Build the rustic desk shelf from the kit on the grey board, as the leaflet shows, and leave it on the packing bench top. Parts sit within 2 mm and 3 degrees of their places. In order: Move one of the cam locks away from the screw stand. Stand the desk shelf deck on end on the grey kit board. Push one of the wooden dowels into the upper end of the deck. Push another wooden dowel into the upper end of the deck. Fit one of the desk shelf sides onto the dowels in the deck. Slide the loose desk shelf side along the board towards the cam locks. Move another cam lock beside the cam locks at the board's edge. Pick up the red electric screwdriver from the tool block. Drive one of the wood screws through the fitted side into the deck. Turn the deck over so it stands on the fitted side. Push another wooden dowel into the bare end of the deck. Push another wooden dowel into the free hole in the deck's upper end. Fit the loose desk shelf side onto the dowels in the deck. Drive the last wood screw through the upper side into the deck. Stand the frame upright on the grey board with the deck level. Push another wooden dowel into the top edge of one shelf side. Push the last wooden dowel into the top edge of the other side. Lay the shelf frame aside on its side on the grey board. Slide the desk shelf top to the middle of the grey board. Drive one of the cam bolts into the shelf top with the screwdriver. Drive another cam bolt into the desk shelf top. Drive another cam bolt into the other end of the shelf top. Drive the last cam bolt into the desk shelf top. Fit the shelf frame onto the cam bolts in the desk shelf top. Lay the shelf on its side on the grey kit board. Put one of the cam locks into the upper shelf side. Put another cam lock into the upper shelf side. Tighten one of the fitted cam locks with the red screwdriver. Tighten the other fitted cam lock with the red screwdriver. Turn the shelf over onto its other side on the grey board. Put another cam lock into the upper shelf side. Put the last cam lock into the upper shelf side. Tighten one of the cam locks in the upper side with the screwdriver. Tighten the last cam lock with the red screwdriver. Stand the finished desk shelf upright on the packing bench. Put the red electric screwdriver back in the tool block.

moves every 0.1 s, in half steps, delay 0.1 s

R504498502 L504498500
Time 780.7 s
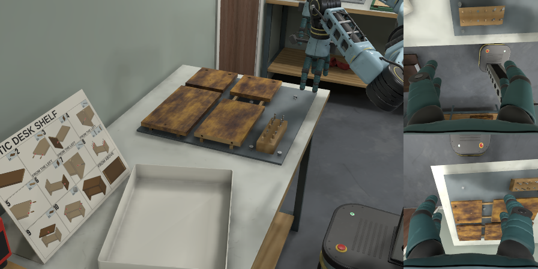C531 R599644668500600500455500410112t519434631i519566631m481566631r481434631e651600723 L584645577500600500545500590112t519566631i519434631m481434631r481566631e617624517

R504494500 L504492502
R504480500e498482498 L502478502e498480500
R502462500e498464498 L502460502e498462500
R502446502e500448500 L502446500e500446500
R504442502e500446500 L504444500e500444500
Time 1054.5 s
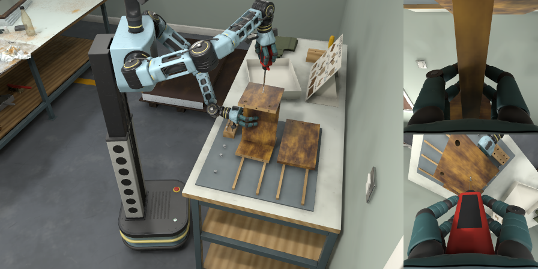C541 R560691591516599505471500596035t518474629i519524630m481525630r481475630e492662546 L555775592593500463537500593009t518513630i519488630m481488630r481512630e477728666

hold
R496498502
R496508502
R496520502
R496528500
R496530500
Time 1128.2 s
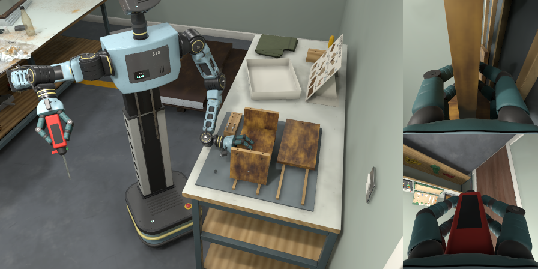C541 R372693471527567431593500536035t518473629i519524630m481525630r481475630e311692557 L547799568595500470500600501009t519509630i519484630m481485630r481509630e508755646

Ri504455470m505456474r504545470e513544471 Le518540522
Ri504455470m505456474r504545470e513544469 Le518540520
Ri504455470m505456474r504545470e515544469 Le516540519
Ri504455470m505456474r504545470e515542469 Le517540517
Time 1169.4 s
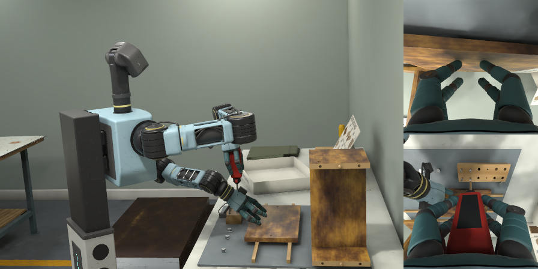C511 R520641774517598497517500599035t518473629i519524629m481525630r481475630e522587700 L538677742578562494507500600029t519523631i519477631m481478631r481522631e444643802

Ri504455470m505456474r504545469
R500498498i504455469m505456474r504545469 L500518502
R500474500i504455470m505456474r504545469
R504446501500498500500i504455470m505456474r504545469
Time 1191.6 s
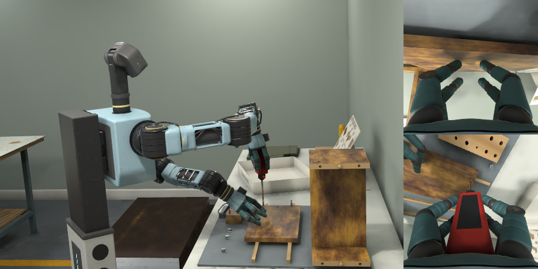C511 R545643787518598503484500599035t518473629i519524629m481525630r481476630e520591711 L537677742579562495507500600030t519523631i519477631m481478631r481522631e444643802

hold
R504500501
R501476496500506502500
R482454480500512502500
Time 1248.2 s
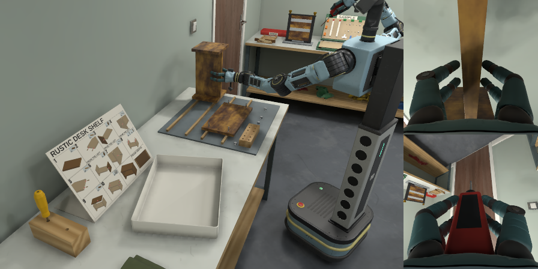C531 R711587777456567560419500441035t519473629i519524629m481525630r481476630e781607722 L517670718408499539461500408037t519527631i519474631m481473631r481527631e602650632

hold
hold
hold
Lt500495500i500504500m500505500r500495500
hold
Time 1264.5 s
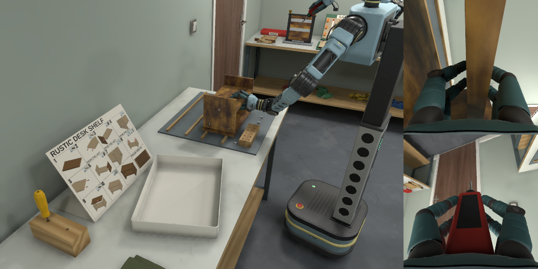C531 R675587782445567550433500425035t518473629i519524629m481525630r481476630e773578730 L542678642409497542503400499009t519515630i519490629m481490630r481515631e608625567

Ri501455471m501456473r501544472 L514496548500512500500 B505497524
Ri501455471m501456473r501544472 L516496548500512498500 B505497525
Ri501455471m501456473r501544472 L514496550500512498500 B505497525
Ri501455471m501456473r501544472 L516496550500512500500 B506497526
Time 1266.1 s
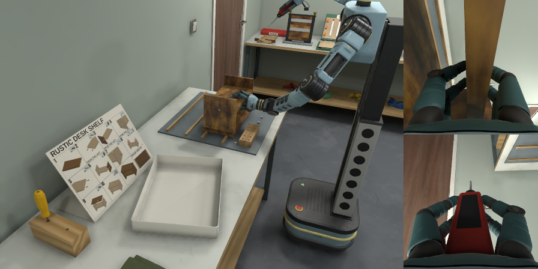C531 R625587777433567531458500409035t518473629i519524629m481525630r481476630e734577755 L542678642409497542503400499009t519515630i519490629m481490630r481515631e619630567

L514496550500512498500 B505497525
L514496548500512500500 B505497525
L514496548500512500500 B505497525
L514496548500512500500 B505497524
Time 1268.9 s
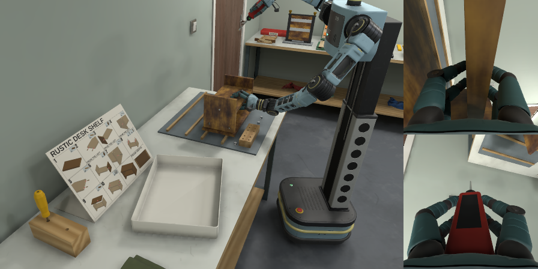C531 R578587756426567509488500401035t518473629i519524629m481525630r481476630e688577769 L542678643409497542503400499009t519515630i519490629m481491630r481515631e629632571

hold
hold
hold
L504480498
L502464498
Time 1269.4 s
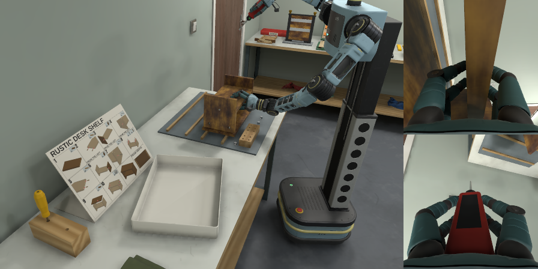C531 R578587756426567509488500401035t518473629i519524629m481525630r481476630e688577769 L542678643409498542502400500009t519515630i519490629m481490630r481515631e629632571

L502440498
L504422498506500500500
L508414502520500496500t500466477i500542463m500543461r500452458
L510420508536500488500
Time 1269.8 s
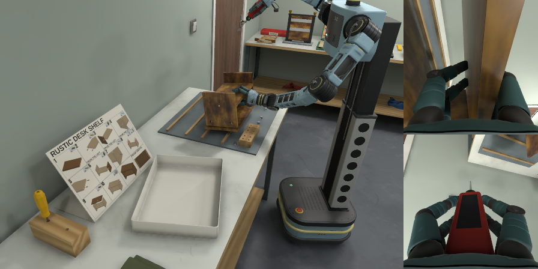C531 R577587756426567509488500401035t518473629i519524629m481525630r481476630e688577769 L542668643409499542500400497008t519515630i519491629m481490629r481515631e629630564

L510430514550500482500
L508440516558500478500
L510444516562502477500
L510444514562502475500
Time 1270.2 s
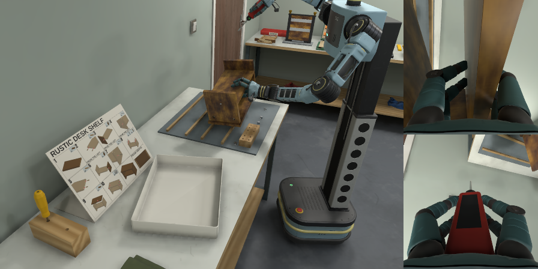C531 R577588756426567509488500401035t518473629i519524629m481525630r481476630e688577769 L543659646409498542487406468009t519514630i519490629m481489630r481513631e630630562

L512446512562502475500i500542463m500545460r500454459
L512454514562500475500
L512464514562500475500
L512474516562500475500t500466478m500546459r500455460e504508514
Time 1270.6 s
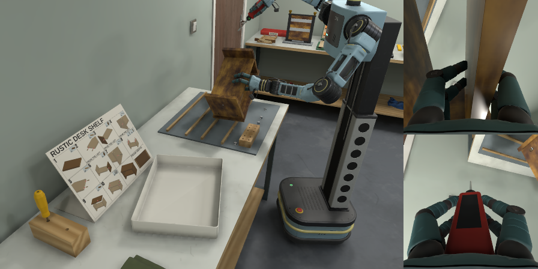C531 R578587756426567509488500401035t518473629i519524629m481525630r481476630e688577769 L544652648409498541474425439009t519515630i519490629m481488630r481513631e632631562

L512486516564500475500e504510518
L512500516564500475500
L510510514564502473500
L510514514564502473500m500547458r500456461
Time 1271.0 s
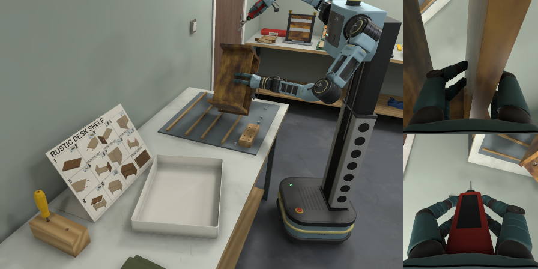C531 R577588756426567509488500401035t518473629i519524629m481525630r481476630e688577769 L545653651409498540465455418008t518515630i519490629m481487630r481512631e633633565

L512518514566502473500m500547459r500456459
L512524512564500475500
L512532512558500478500
L510538508548500482500
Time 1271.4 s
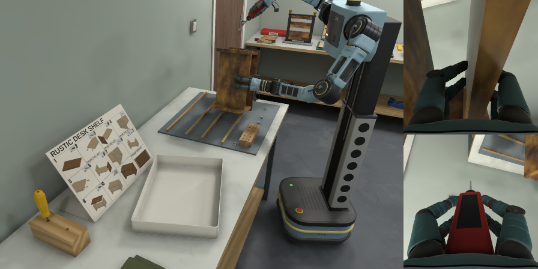C531 R577587756426567509488500401035t518473629i519524629m481525630r481476630e688577769 L546658654409498540460490409009t518515630i519490629m481487631r481511631e636636569

L508536504532500488500
L506530500520500494500
L506516498
L506504498
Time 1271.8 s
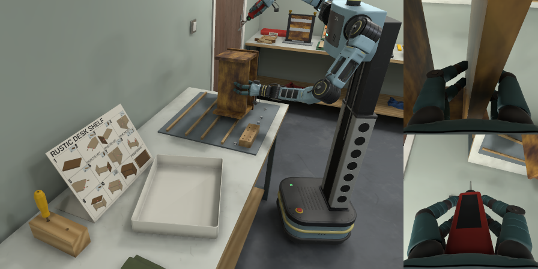C531 R577588756426567509488500401035t518473629i519524629m481525630r481476630e688577769 L547665655408498540460503408009t518515630i519490629m481487630r481512631e636637573

hold
L504494498506500498500
L504492498508500498500
hold
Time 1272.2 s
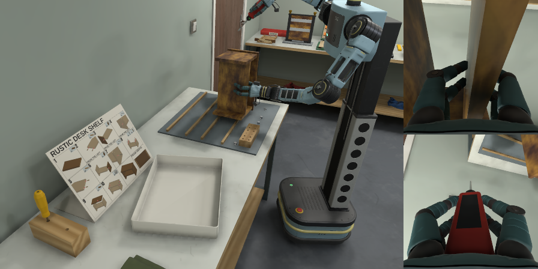C531 R578587756426567509488500401035t518473629i519524629m481525630r481476630e688577769 L547665655408498540460504408009t518515630i519490629m481487630r481512631e636637573

hold
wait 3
L506490496
hold
hold
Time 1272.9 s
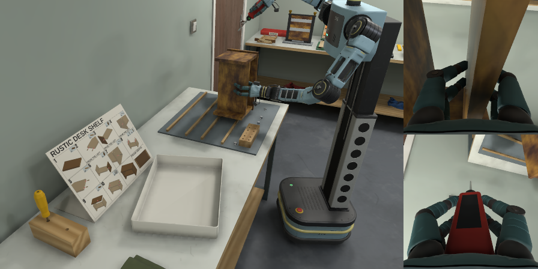C531 R577588756426567509488500401035t518473629i519524629m481525630r481476630e688577769 L547665655408498540460505408009t518515630i519490629m481487630r481512631e636637573

hold
L504496496510500498500
L504502496514500498500
L504510496520500496500
L504514496522500496500
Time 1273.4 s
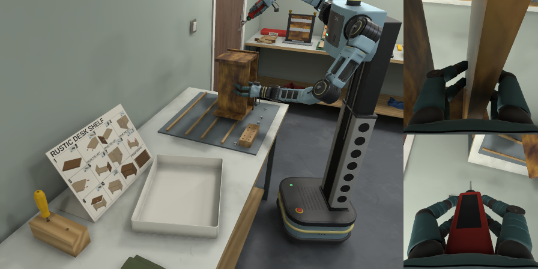C531 R578587756426567509488500401035t518473629i519524629m481525630r481476630e688577769 L547666654408498540460507409009t518515630i519490629m481487630r481512631e636637573

L504512496522500496500
L504506496518500498500
L504500498
hold
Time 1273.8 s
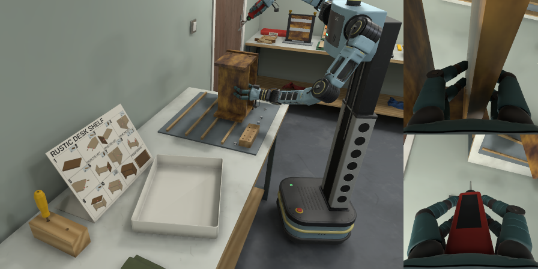C531 R577587756426567509488500401035t518473629i519524629m481525630r481476630e688577769 L547669654408496539460516410008t518515630i519490629m481487630r481512631e636637575

hold
hold
hold
hold
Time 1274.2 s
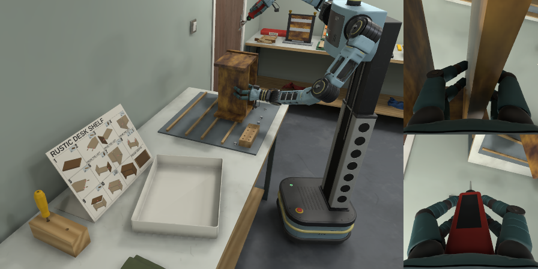C531 R578587756426567509488500401035t518473629i519524629m481525630r481476630e688577769 L547669654408496540460516410009t518515630i519490629m481487631r481512631e636637575

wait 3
Lt501470482i500537470m500543467r500460467
L504498496498502500500t500486495i500518491m500521490r500480490
L504498496494504500500t500501500i500499500m500499500r500501500
L504498496492504500500t500503500i500497500m500497500r500503500
L504496496490506500500t500505500i500496500m500496500r500504500
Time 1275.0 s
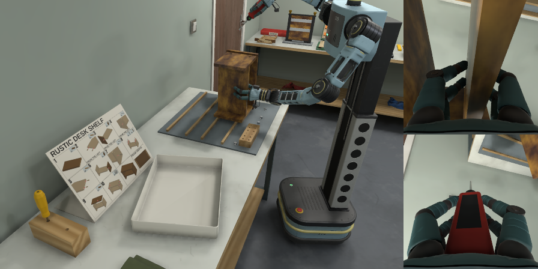C531 R578587756426567509488500401035t518473629i519524629m481525630r481476630e688577769 L547669654409497541459514410013t518517630i519488630m481485631r481514631e635637574

L504498496488506500500t500508500i500491500m500491500r500510499
Rt501531487i499455471m499456474r499544472 L502498496488506500500t500506501i500489501
Ri499455471m499456474r499544472 L506498494490504502500t501503501i500492501m500495500r500507500
Ri499455471m499456474r499544472 L526498486i500496501r500503500
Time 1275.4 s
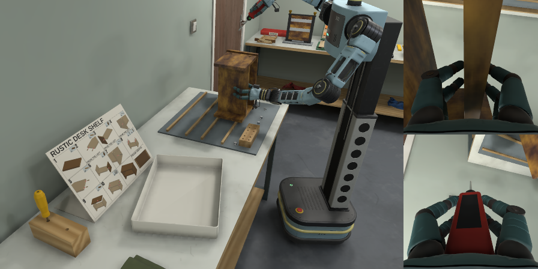C531 R578587756426567509488500401035t519473629i519524629m481525630r481476630e688577769 L547669654410499544456508410029t518524631i519479630m481477631r481522631e635636572

Ri499455470m499456473r499544471 L554498474
Ri499455470m499456473r499544471 L586500455
Ri499455470m499456473r499544471 L610498447500500500500
Ri499455470m499456473r499544471 L624492451
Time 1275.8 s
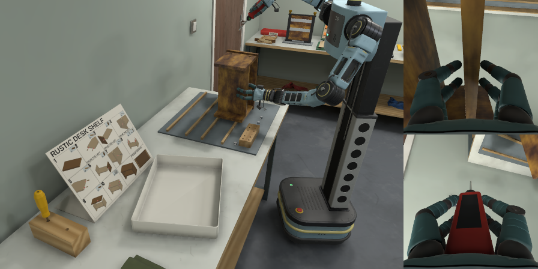C531 R578587756426567509488500401035t519473629i519524629m481525630r481476630e688577769 L556669649410500544456506410032t519524631i519476631m481476631r481524631e642637563

Ri499455470m499456473r499544471 L628486465
Ri499455470m499456473r499544471 L610484483
L584484495
L550488500
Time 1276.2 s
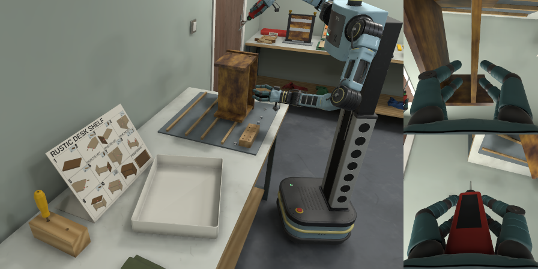C531 R578587756426567509488500401035t519473629i519524629m481525630r481476630e688577769 L576667644410501544456505410032t519524631i519476631m481476631r481524631e652637554

hold
hold
hold
hold
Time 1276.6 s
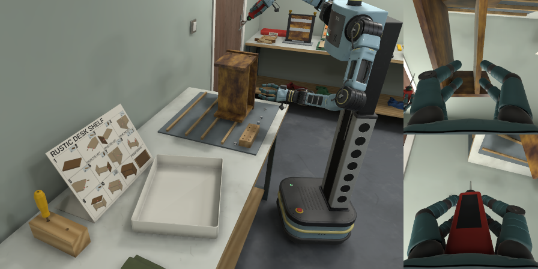C531 R578587756426567509488500401035t519473629i519524629m481525630r481476630e688577769 L580666644410500544456506410032t519524631i519476631m481476631r481524631e654637553

hold
hold
L502500500
L500502500
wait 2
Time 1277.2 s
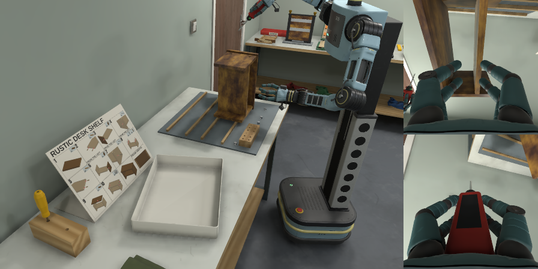C531 R578587756426567509488500401035t519473629i519524629m481525630r481476630e688577769 L580667644410500544456505410032t519524631i519476631m481476631r481524631e654637554

hold
hold
L496500492506498496500
L476506476518490486500e490496498
L450516452538480470500e484494498
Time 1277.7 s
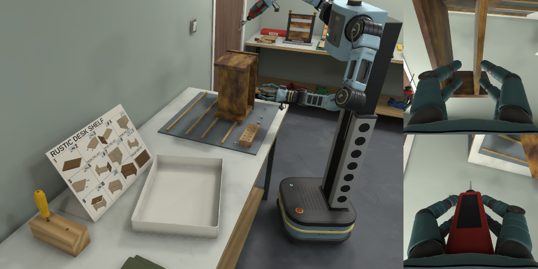C531 R578587756426567509488500401035t519473629i519524629m481525630r481476630e688577769 L579667643410501543457509410032t519524631i519476631m481476631r481524631e653637554

L421524425562466455500e480494498
L399532397588450443500e478492498
L385538371613434435500e474492498
L385544353635418433500e470490498
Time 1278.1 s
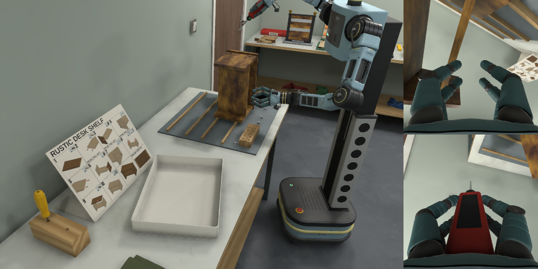C531 R578587756426567509488500401035t519473629i519524629m481525630r481476630e688577769 L563673628404514523489557419032t519524631i519476631m481476631r481524631e649635553

L393546343653402437500e468488498
L409544345666390445500e466486498
L425540355672380453500e466484498
L445534372670374463500e466484498
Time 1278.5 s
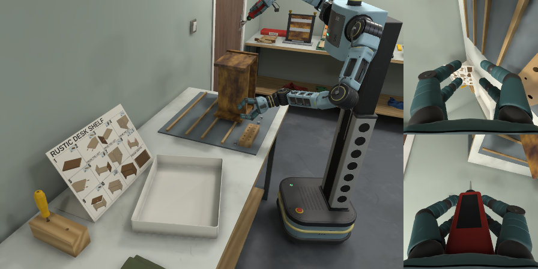C531 R578587756426567509488500401035t519473629i519524629m481525630r481476630e688577769 L546681602410543491542590508032t519524631i519476631m481476631r481524631e644633552

L461526396660372469500e468484498
L475518422644378475500e472486498
L484508446626390479500e476486498
L490502466602408483500e480488498
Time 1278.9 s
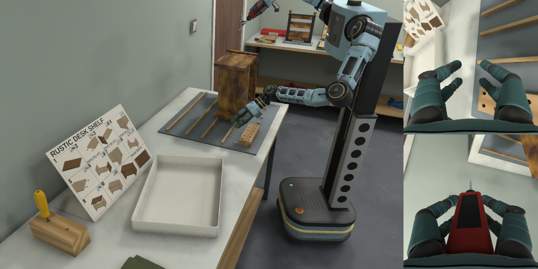C531 R578587756426567509488500401035t519473629i519524629m481525630r481476630e688577769 L540686587430570484513535593032t519524631i519476631m481476631r481524631e639631552

L494498480576430487500e484490498
L498496490548456492500e490494500
L500496494524478496500e494498500
L502498498
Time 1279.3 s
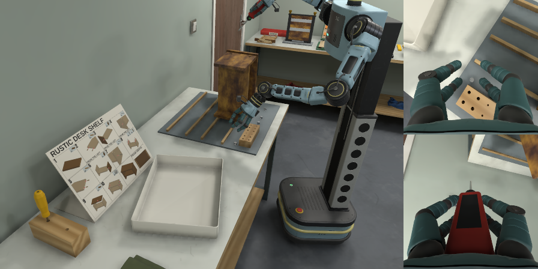C531 R578587756426567509488500401035t519473629i519524629m481525630r481476630e688577769 L539685585440579489483500598032t519524631i519476631m481476631r481524631e638629551

hold
hold
L500526500t500495500i500504500m500505500r500496500
L496554500
L496578500i500504500r500496500
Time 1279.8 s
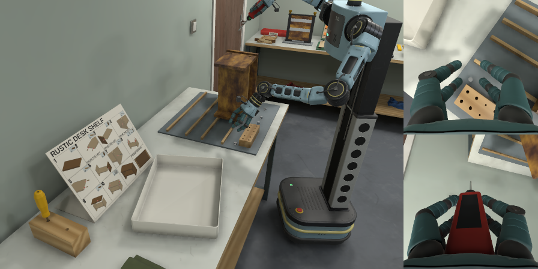C531 R578587756426567509488500401035t519473629i519524629m481525630r481476630e688577769 L539687585440579489482500598027t519522631i519478631m481478631r481523631e637630553

L500578500t500493498i500509498m500509498r500491498
L502556500t500499500i500501500m500501500r500498500
Lt500501500
Lm500497501
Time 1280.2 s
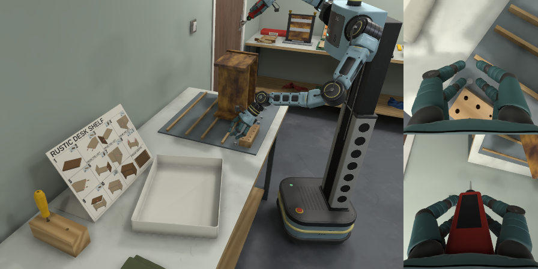C531 R578587756426567509488500401035t519473629i519524629m481525630r481476630e688577769 L538699585440579489482500598018t519517631i519483630m481484630r481517630e637633558

L504500498
hold
hold
hold
L500510496500508500500
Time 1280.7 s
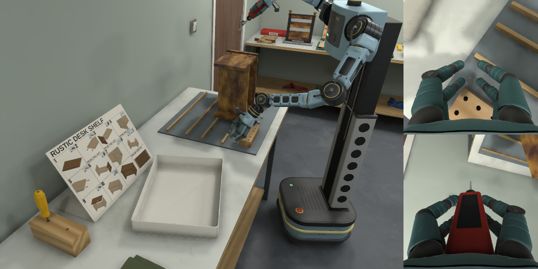C531 R578587756426567509488500401035t519473629i519524629m481525630r481476630e688577769 L538700585440579489482500598022t519519631i519481631m481482631r481518631e637633558

L500518494500514502500
L500526494e494494498
L502526496500508502500
L502524498
